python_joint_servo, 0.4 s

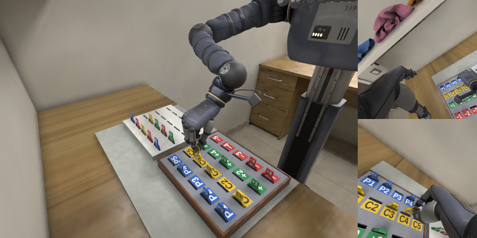R joints 72 26 -91 90 33 -74 85, 623 -87 967, 6 -1 -100, 98 -18 6, 0, tips 15 39 124, 16 53 126, 7 45 64, -10 42 58, -22 42 53. L joints 102 25 -66 90 67 -102 58, 580 82 1329, 0 0 -100, -100 0 0, 96, tips 15 12 123, 21 -106 124, 4 -106 125, -13 -107 122, -28 -104 102. Torso joints 800. Base. Camera 917 211 1325, -52 -67 -53, -78 63 -3
right.servo_j([1.259, 0.451, -1.585, 1.571, 0.575, -1.299, 1.482])
right.gripper.move(0.000)
right.move_thumb(0.015, 0.039, 0.124)
right.move_index(0.016, 0.053, 0.126)
right.move_middle(0.007, 0.045, 0.064)
right.move_ring(-0.010, 0.042, 0.058)
right.move_little(-0.022, 0.042, 0.053)
left.servo_j([1.784, 0.431, -1.157, 1.572, 1.172, -1.779, 1.018])
left.gripper.move(0.096)
left.move_thumb(0.015, 0.012, 0.123)
left.move_index(0.021, -0.106, 0.124)
left.move_middle(0.004, -0.106, 0.125)
left.move_ring(-0.013, -0.107, 0.122)
left.move_little(-0.028, -0.104, 0.102)
torso.move(0.800)
base.move(0.000, 0.000, 0.000)

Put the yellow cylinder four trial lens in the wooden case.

right.servo_j([1.246, 0.450, -1.588, 1.560, 0.561, -1.285, 1.485])
right.move_thumb(0.016, 0.046, 0.122)
right.move_index(0.017, 0.046, 0.123)
right.move_middle(0.007, 0.045, 0.065)
right.move_ring(-0.011, 0.042, 0.057)
right.move_little(-0.021, 0.041, 0.053)
